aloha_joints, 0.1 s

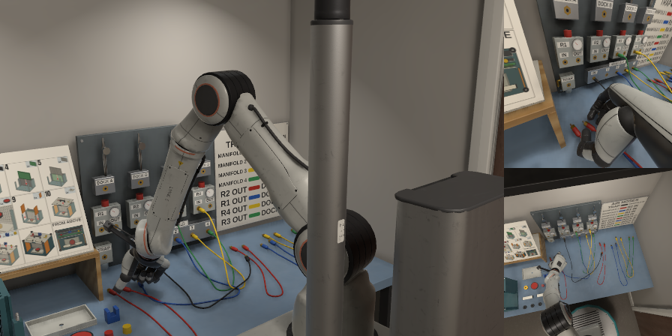R joints -14 39 113 59 -30 24, 732 113 26, 41 35 -84, 65 -76 0, 10, tips 24 44 154, 25 89 157, 9 61 105, -14 57 94, -30 56 84. Torso joints 579. Base. Camera -507 652 689, 75 -61 -25, -63 -77 -1
[-0.236, 0.677, 1.979, 1.037, -0.517, 0.427, 0.07, 0.024, 0.044, 0.154, 0.025, 0.089, 0.157, 0.009, 0.061, 0.105, -0.014, 0.057, 0.094, -0.030, 0.056, 0.084, 0.579, 0.000, 0.000, 0.000]

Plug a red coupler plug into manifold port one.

[-0.236, 0.680, 1.980, 1.028, -0.521, 0.440, 0.07, 0.024, 0.044, 0.154, 0.025, 0.089, 0.157, 0.009, 0.062, 0.106, -0.014, 0.057, 0.094, -0.030, 0.056, 0.084, 0.579, 0.000, 0.000, 0.000]
